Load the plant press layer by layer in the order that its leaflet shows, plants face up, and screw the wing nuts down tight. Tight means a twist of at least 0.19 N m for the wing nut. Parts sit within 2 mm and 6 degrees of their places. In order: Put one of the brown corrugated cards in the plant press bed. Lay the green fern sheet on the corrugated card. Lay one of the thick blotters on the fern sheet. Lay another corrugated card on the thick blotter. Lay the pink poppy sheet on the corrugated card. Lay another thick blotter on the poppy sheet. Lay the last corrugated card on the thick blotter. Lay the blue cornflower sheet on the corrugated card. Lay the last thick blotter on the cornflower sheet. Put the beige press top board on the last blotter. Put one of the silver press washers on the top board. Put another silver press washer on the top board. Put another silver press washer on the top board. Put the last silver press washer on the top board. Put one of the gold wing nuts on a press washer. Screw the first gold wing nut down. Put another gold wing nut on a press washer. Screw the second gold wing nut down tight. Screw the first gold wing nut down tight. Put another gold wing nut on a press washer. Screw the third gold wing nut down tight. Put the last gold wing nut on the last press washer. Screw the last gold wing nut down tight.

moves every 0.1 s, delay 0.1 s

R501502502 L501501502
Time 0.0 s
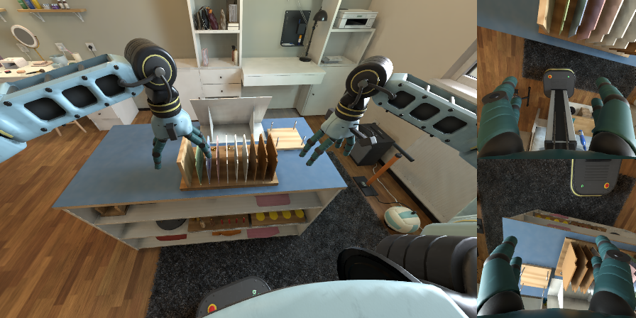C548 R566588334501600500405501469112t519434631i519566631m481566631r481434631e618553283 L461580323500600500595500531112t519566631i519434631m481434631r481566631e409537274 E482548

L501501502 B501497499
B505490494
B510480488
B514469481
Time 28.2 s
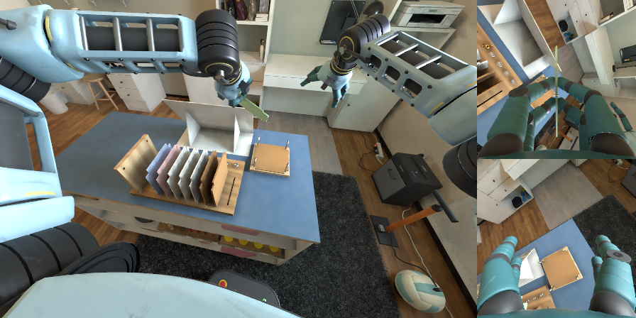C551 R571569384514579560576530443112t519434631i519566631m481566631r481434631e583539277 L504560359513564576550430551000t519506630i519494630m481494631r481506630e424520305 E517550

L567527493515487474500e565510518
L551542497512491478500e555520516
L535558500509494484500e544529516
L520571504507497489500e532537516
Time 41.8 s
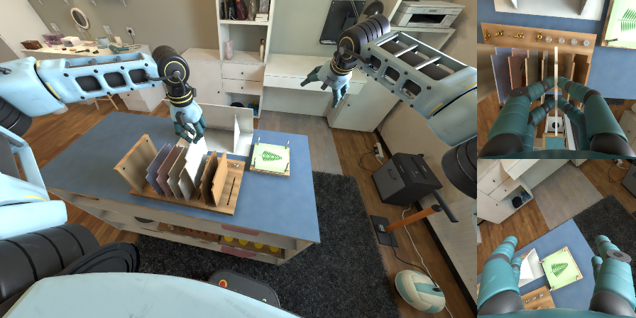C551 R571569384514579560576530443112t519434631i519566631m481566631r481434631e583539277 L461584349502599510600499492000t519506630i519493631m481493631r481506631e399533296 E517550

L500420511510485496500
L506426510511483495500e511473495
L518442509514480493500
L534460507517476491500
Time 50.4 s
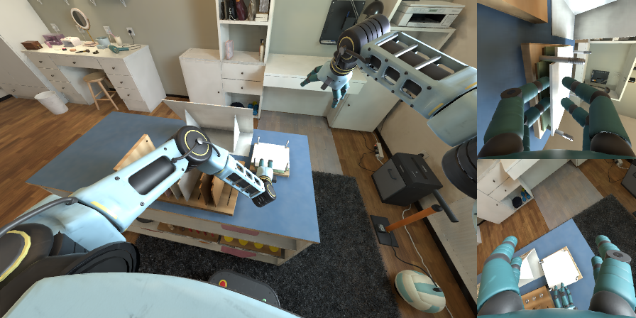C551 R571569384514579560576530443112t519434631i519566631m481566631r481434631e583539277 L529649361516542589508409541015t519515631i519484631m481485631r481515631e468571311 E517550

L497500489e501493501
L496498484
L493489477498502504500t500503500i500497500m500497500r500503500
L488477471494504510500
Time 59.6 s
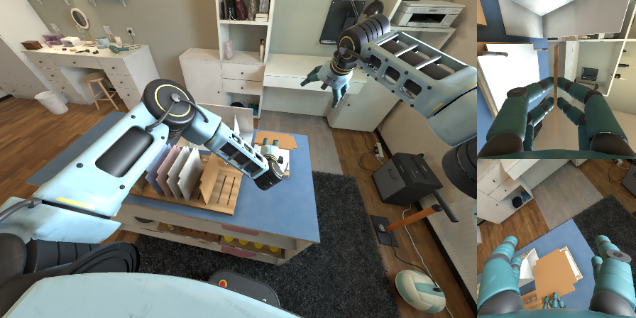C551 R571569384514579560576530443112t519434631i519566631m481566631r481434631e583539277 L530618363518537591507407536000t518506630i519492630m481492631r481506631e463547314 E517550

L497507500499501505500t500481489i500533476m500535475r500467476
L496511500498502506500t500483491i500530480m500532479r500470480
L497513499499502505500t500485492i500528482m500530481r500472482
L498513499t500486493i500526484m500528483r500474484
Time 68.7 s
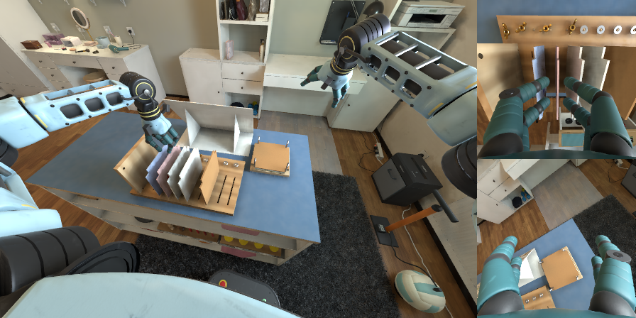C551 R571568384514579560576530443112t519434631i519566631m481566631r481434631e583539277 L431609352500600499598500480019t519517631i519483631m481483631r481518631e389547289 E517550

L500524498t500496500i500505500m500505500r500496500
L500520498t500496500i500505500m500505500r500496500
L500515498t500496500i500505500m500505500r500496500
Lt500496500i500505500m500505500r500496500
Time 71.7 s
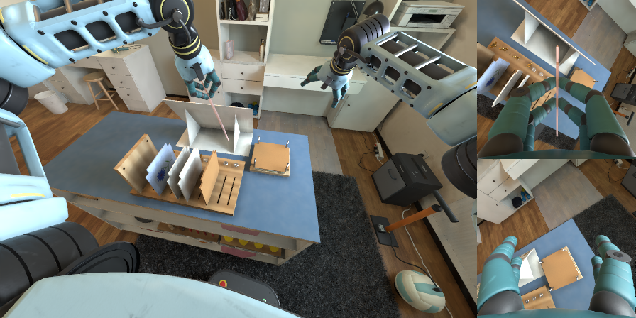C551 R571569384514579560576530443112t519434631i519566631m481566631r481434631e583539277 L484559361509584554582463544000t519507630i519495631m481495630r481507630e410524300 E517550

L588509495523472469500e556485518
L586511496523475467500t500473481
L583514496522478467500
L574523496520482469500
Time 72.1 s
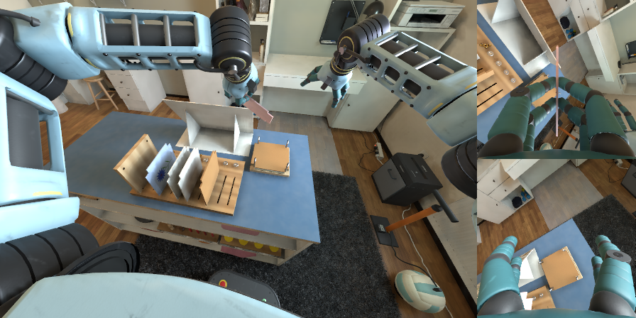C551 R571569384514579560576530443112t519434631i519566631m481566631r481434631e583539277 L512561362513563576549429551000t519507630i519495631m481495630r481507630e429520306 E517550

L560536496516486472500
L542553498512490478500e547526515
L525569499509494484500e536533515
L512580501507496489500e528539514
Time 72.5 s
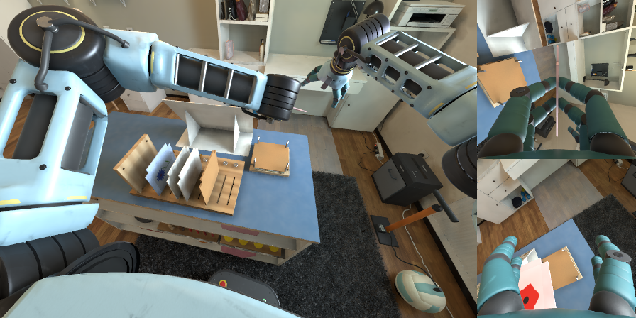C551 R571569384514579560576530443112t519434631i519566631m481566631r481434631e583539277 L528575362515547587521413544000t519507630i519495631m481495630r481507630e446527312 E517550

L505586501505498491500e524545513
L503587501504498492500e522550511
L502586500504498493500e522552508
L502576499503498494500e522548504
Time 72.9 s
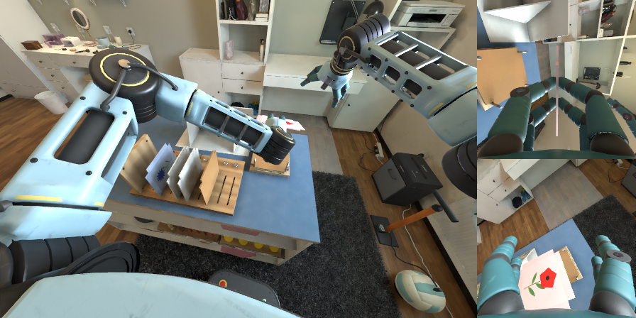C551 R571569384514579560576530443112t519434631i519566631m481566631r481434631e583539277 L530598363517542589512409540000t519507630i519495631m481495630r481507630e454542315 E517550

L501560499503499496500
L500539499502500497500
L499521499t500473482r500460465
hold
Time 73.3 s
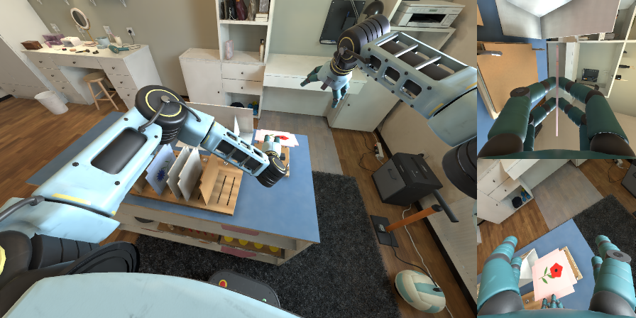C551 R571569384514579560576530443112t519434631i519566631m481566631r481434631e583539277 L530616363517538591507408537000t519507630i519495631m481495630r481507630e458553316 E517550

hold
hold
hold
hold
hold
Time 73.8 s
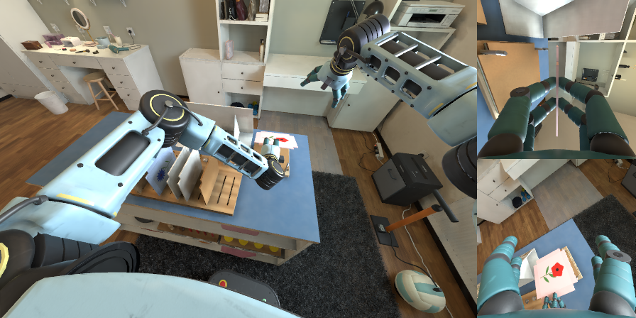C551 R571569384514579560576530443112t519434631i519566631m481566631r481434631e583539277 L530618363517538591507408537000t519507630i519495631m481495630r481507630e458553316 E517550

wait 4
L499501499
hold
hold
L497504499500501502500t499478487i500536471m500535472r500465472
L496509500500502504500t500481490i500533476m500531477r500468477
L495513500500502506500t500483491i500530479m500529480r500471480
L496516500501502506500t500484492i500527481m500526482r500473482
L497516499t500485493i500526483m500525484r500475484
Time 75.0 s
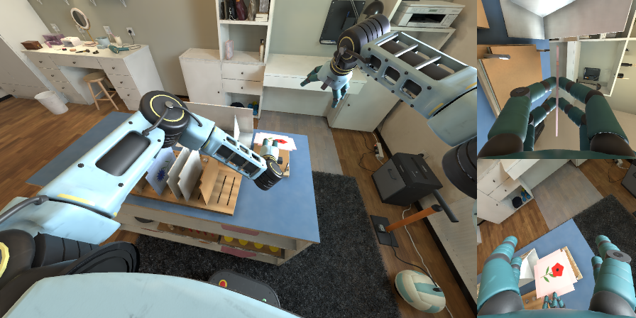C551 R571569384514579560576530443112t519434631i519566631m481566631r481434631e583539277 L529620363517539590512408537000t519507630i519495631m481495630r481507630e458554316 E517550

L498514499t500486493i500524484m500523485r500476485
L499510499t500487493i500523485m500523486r500477486
L500507499t500487494i500523486m500522487r500478487
L502505498i500522486
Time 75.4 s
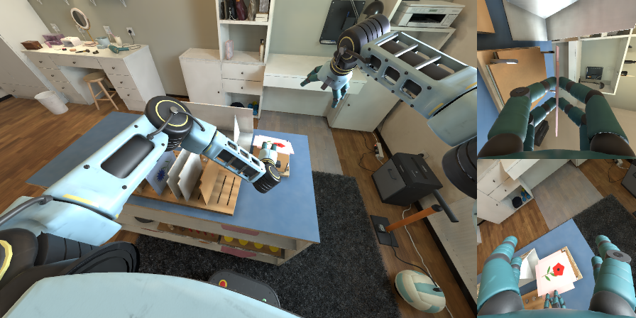C551 R571569384514579560576530443112t519434631i519566631m481566631r481434631e583539277 L529624363517539591515408537000t519508630i519495631m481495630r481508630e459557315 E517550

L503504498t500488494m500521487
L502506498i500522487m500521488r500479487
L501510499500501500500i500521487
L499514500
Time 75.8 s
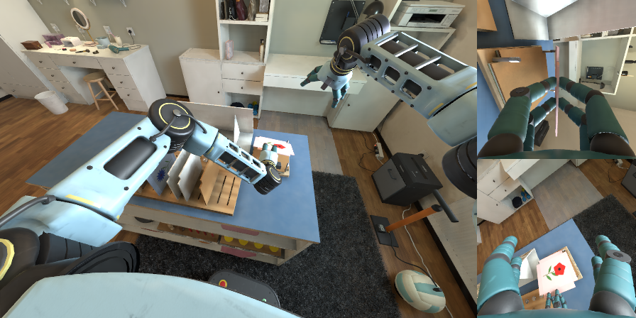C551 R571569384514579560576530443112t519434631i519566631m481566631r481434631e583539277 L529626363517539591515408537000t519508630i519495631m481495630r481508630e460558315 E517550

L498516500r500479488
L498518500e505506498
L497519500e505506498
L498520499e507506497
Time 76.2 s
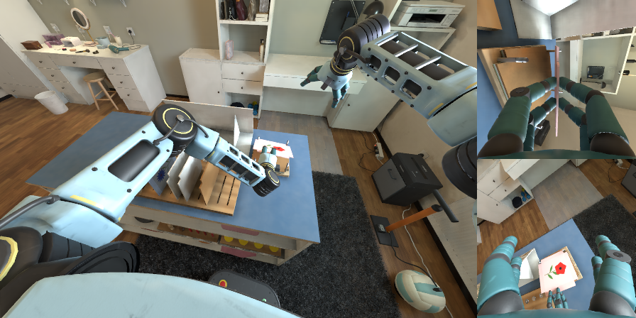C551 R571569384514579560576530443112t519434631i519566631m481566631r481434631e583539277 L529632363518539590515408537000t519508630i519495631m481495630r481508630e462561315 E517550

L498519498499500500500
L499517497
L499516497
L499513497499500500500
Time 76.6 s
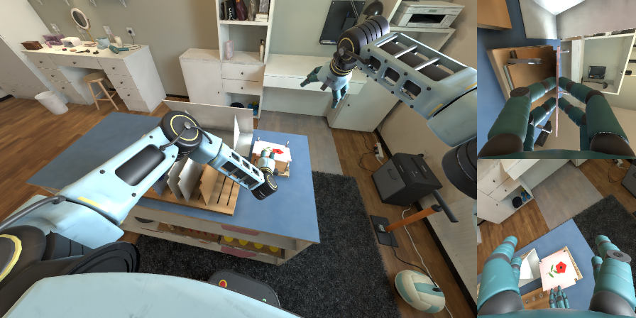C551 R571569384514579560576530443112t519434631i519566631m481566631r481434631e583539277 L529638363518540590515408537000t519508630i519495631m481495630r481508630e463565314 E517550

L499509498499499501500
L501506498499498501500
L503505498499497500500
L503507498499497496500
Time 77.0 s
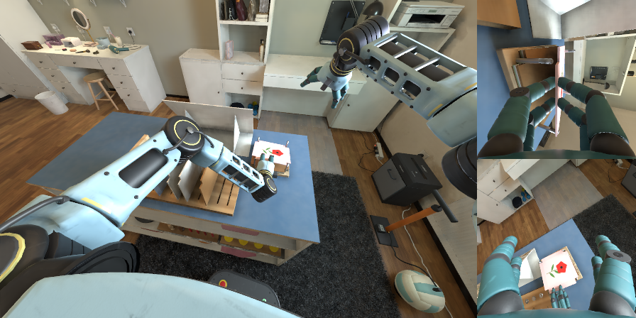C551 R571569384514579560576530443112t519434631i519566631m481566631r481434631e583539277 L529640363517540590515409538000t519508630i519494631m481494631r481508630e465567313 E517550

L501511499498497493500e505504498
L499518498497498494500e505505498
L497522498497500496500e505505498
L497518498e505504498
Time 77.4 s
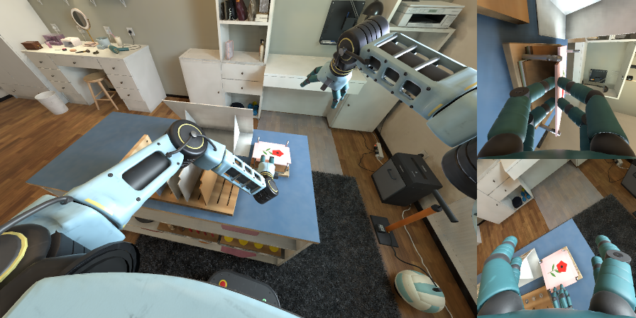C551 R571569384514579560576530443112t519434631i519566631m481566631r481434631e583539277 L529644362516541590508409540000t519507630i519494631m481494631r481507630e466569312 E517550

L498511498t500489496e502501499
hold
hold
hold
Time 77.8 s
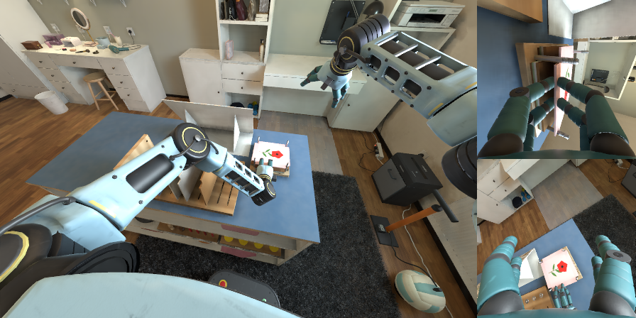C551 R571569384514579560576530443112t519434631i519566631m481566631r481434631e583539277 L529647362517542589508409541000t519507630i519494631m481494631r481507630e467570312 E517550

hold
Lt500494498i500512494m500512494r500490495
Lt500501500i500501500m500501500r500501500
Lt500502500i500498500m500498500r500502500
Lt500504500i500496500m500496500r500504500
Lt500504500i500496499m500496499r500504500
hold
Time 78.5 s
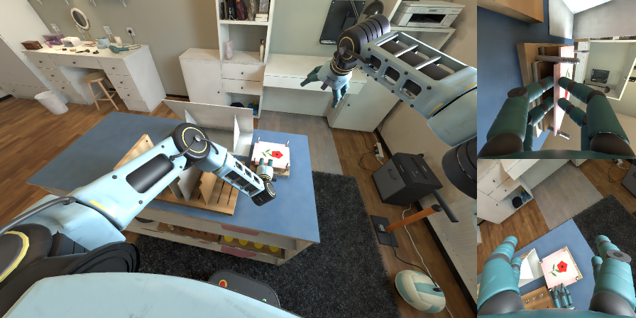C551 R571569384514579560576530443112t519434631i519566631m481566631r481434631e583539277 L529647362517542589508409542007t519512630i519489631m481489631r481512630e467570312 E517550

Lt500501500r500501500
Lr500499500
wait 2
L499501498
L498501495
L497500489
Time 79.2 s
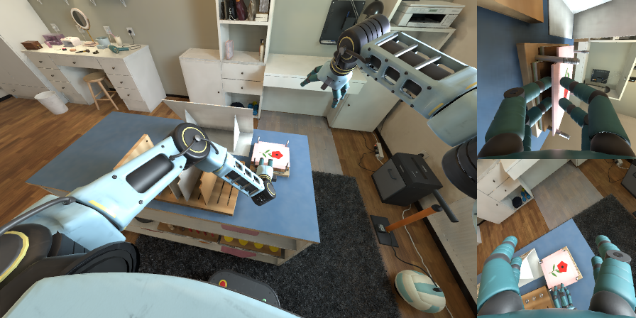C551 R571569384514579560576530443112t519434631i519566631m481566631r481434631e583539277 L529647362517542589508409542009t519512630i519488631m481488631r481511630e467570312 E517550

L496497483500500501500
L495487476498501504500t500504500i500495500m500494500r500505500
L494471471496503508500t500505501r500506501
L493453469493507514500i500495500e488447510
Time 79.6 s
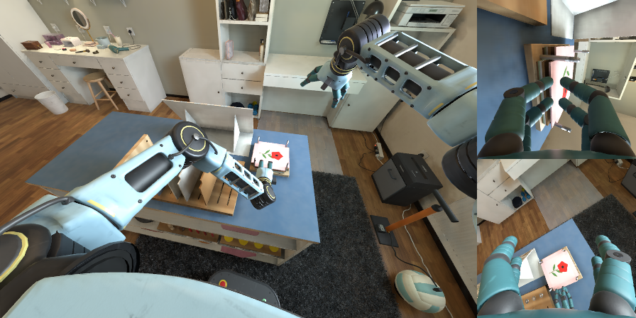C551 R571569384514579560576530443112t519434631i519566631m481566631r481434631e583539277 L528645356517544588510410542013t519514630i519486631m481485631r481513630e465566313 E517550

L493438469490510520500m500498500r500503501e482430508
L492427473487513525500t500501500e479419502
L492422479485516527500t500501500
L488424487484518528500r500501500
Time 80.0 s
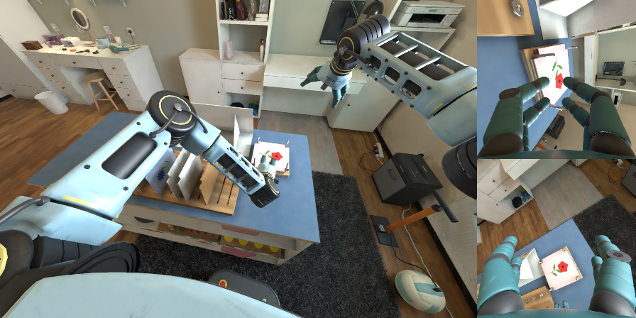C551 R571569384514579560576530443112t519434631i519566631m481566631r481434631e583539277 L525623346515559579538422551020t519518631i519482631m481482631r481517631e459543315 E517550

L480432494482521528500
L467446500481523527500
L453462504480525526500
L439478505480527524500
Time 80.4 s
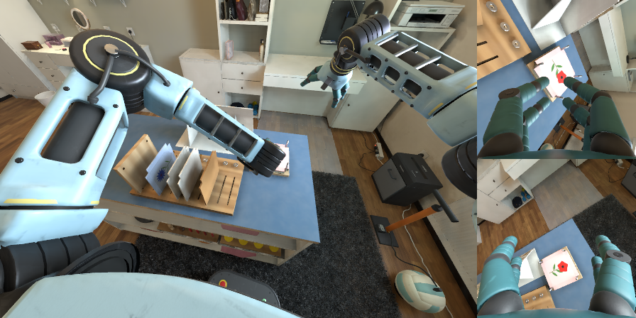C551 R571569384514579560576530443112t519434631i519566631m481566631r481434631e583539277 L518605345512575565566445551020t519518631i519482631m481482631r481518631e443525311 E517550

L428492505480528523500
L421500504479530521500e423512485
L418505505479531519500e424527484
L417506504478532517500e429533481
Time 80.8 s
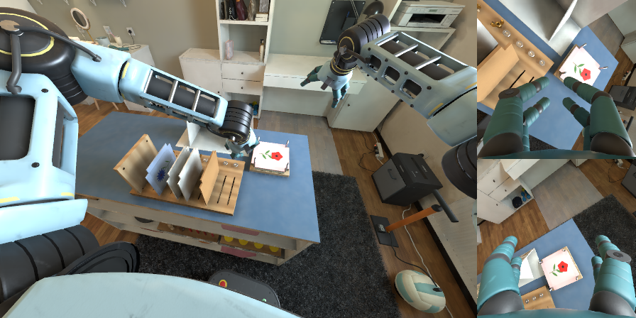C551 R571569384514579560576530443112t519434631i519566631m481566631r481434631e583539277 L496602346508590543590475535020t519518631i519482631m481482631r481518631e418527306 E517550

L416507505478532515500
L418507504478532513500e450531478
L420508504478531511500
L431507503481528508500
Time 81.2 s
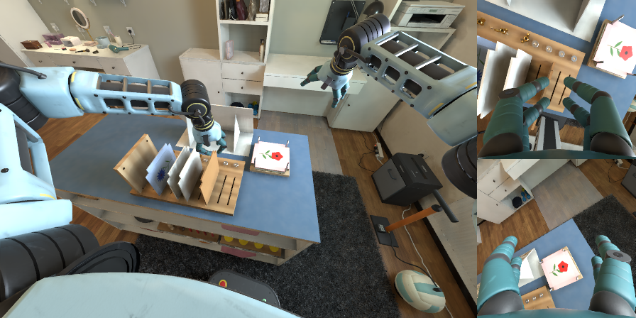C551 R571569384514579560576530443112t519434631i519566631m481566631r481434631e583539277 L466605347504599515600496500020t519518631i519482631m481482631r481518631e400538299 E517550

L446506502485521506500
L465503501490514504500
hold
L493501499
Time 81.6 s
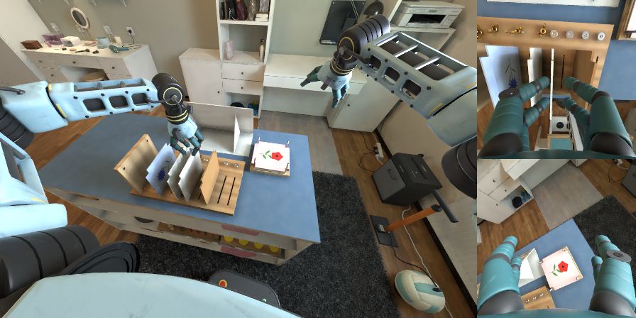C551 R571569384514579560576530443112t519434631i519566631m481566631r481434631e584539277 L453606348501600502598500481020t519518631i519482631m481482631r481518631e396541296 E517550

L499501498499501501500
hold
hold
hold
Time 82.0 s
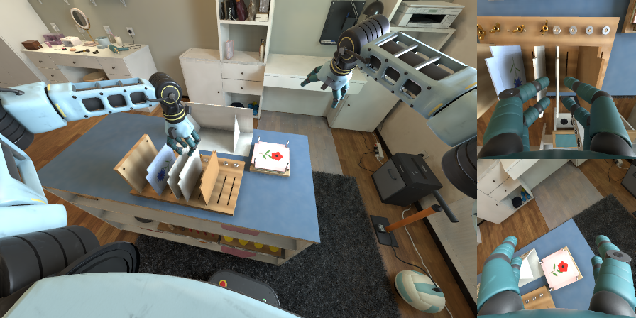C551 R571569384514579560576530443112t519434631i519566631m481566631r481434631e583539277 L451606348500600500598500480020t519518631i519482631m481482631r481518631e396541296 E517550

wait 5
L501500499
hold
hold
L501503498
L501507498
L500513499
L500519499t500495500i500505500m500505500r500495500
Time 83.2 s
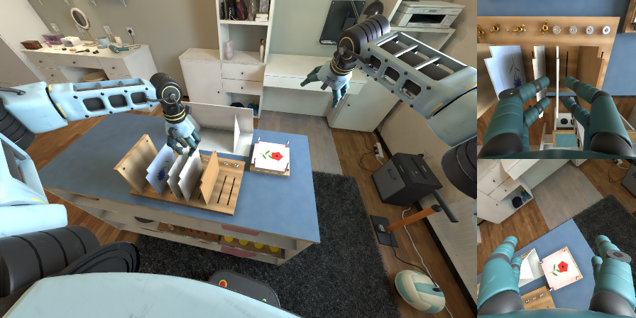C551 R571569384514579560576530443112t519434631i519566631m481566631r481434631e583539277 L452607348500600500598500480020t519518631i519482631m481482631r481518631e396542296 E517550

L500523500
L500524499t500495500i500505500m500505500r500495500
L500520499t500495500i500505500m500505500r500495500
L500515498t500495500i500505500m500505500r500495500e500509502
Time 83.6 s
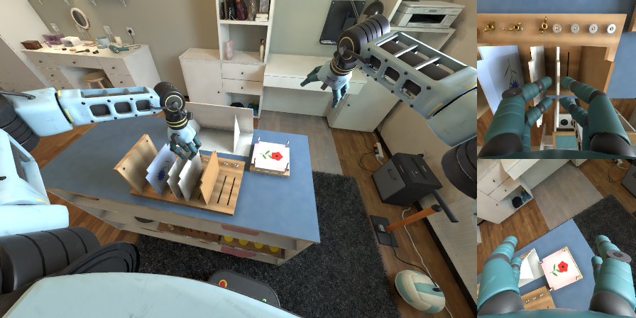C551 R571569384514579560576530443112t519434631i519566631m481566631r481434631e583539277 L451615348500600500598500480009t519512631i519487631m481487631r481512631e397544297 E517550

Lt500495500i500505500m500505500r500495500e500506501
L500504499t500495500i500505500m500505500r500495500
Lt500499500i500501500m500503500r500495500
Lt500493497i500510496m500510496r500491496
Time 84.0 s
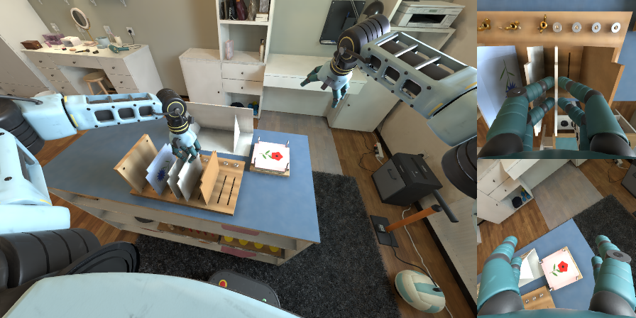C551 R571569384514579560576530443112t519434631i519566631m481566631r481434631e583539277 L451616348500600500598500480001t519508632i519491632m481491632r481508631e396545297 E517550

Lt500482489i500527483m500527483r500474483
Lt500472481i500540468m500540467r500462468
L501498499t500471479i500541464m500541463r500460464
L501493498m500541464r500461465
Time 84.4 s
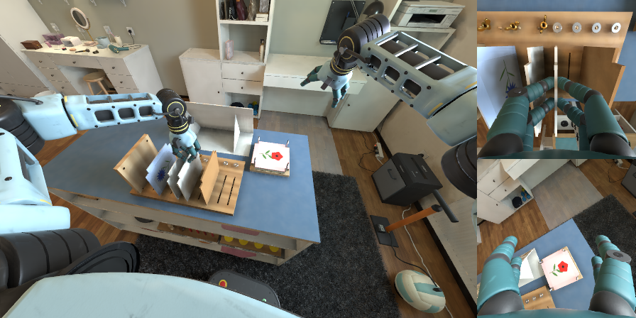C551 R571569384514579560576530443112t519434631i519566631m481566631r481434631e583539277 L451617348500600500598500480000t519506630i519492630m481493631r481506630e396545297 E517550

L501482499
L502470500t500473480
L507457504
L514447509
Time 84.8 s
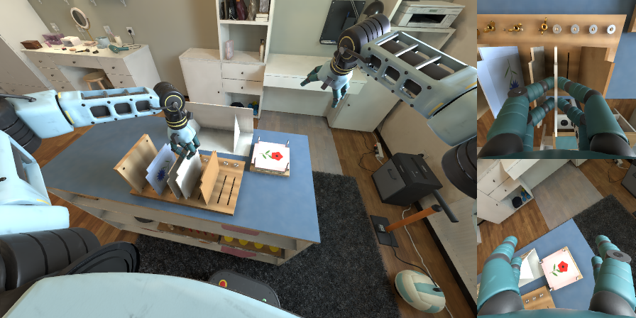C551 R571568384514579560576530443112t519434631i519566631m481566631r481434631e583539277 L452607349500600500598500480000t519505630i519493630m481493631r481506630e396544297 E517550

L522438516
L529434521e533470518
L534431524
L536430525
